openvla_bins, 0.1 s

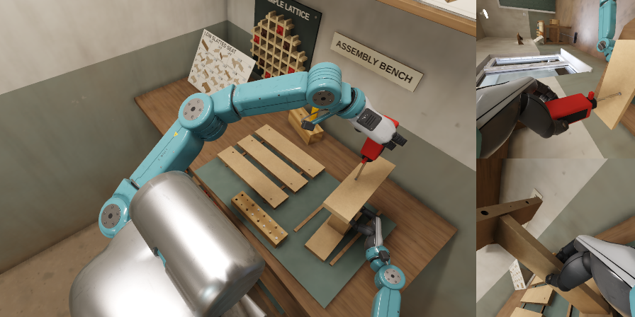R 358 167 896, -71 -54 45, 70 -55 45, 12, tips 13 31 124, 20 58 125, 5 58 125. L 338 -56 657, 56 7 82, -64 -59 49, 35, tips 14 -22 124, 22 -72 126, 5 -72 125. Base. Camera 959, 0 -64 -77

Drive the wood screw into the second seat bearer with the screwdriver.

128 128 128 128 128 128 0 128 128 128 128 128 128 128 128 128 128 128 128 128 128 128 54 128 128 128 128 128 128 128 128 128 128 128 128
